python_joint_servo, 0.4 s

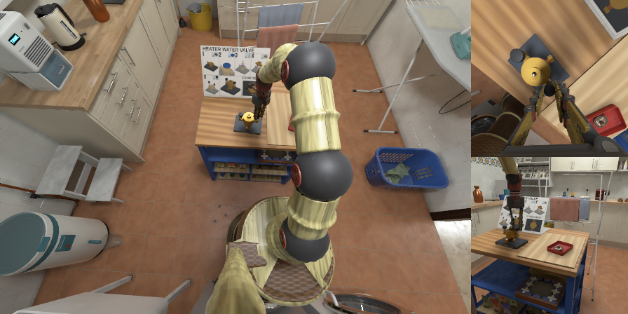R joints -5 33 28 77 0 41 142, 678 60 119, 0 0 -100, 69 -73 0, 24. Torso joints 308. Camera 41 192 956, 41 0 -91, 0 -100 0
arm.servo_j([-0.090, 0.570, 0.488, 1.352, 0.006, 0.724, 2.470])
arm.gripper.move(0.024)
torso.move(0.308)

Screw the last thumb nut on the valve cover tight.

arm.servo_j([-0.090, 0.567, 0.491, 1.354, 0.003, 0.719, 2.741])
arm.gripper.move(0.035)
